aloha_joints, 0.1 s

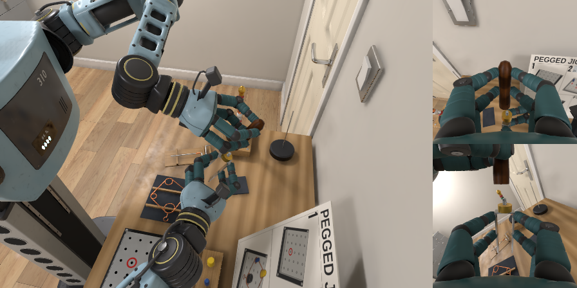R joints 25 57 -37 119 -58 32 -122, 464 -55 227, 30 94 -13, 80 -33 -50, 24, tips 19 -21 130, 19 20 130, -19 20 130, -19 -20 130. L joints 110 14 -96 112 -136 87 8, 521 -49 329, 89 -8 -45, -10 -100 -1, 14, tips 19 15 129, 19 -15 129, -19 -14 129, -19 14 129. Torso joints 704. Base. Camera 457 -400 699, 1 65 -76, 100 0 1
[1.926, 0.243, -1.681, 1.963, -2.370, 1.518, 0.132, 0.13, 0.019, 0.015, 0.129, 0.019, -0.015, 0.129, -0.019, -0.014, 0.129, -0.019, 0.014, 0.129, 0.430, 0.987, -0.647, 2.070, -1.014, 0.551, -2.129, 0.22, 0.019, -0.021, 0.130, 0.019, 0.020, 0.130, -0.019, 0.020, 0.130, -0.019, -0.020, 0.130, 0.704, 0.000, 0.000, 0.000]

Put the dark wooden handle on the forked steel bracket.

[1.908, 0.224, -1.703, 1.986, -2.411, 1.534, 0.179, 0.00, 0.019, -0.010, 0.115, 0.019, 0.023, 0.104, -0.019, 0.022, 0.105, -0.019, -0.022, 0.105, 0.432, 0.987, -0.649, 2.070, -1.016, 0.551, -2.126, 0.09, 0.019, 0.005, 0.120, 0.019, -0.021, 0.103, -0.019, -0.021, 0.103, -0.019, 0.020, 0.105, 0.704, 0.000, 0.000, 0.000]
